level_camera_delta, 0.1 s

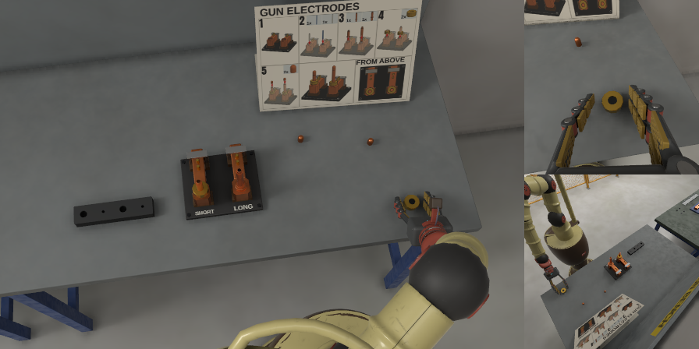R 382 1396 510, -1 69 72, 100 -1 3, 62. Camera 1428, 0 92 39, 100 0 0

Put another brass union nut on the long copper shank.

R500502500500500500500
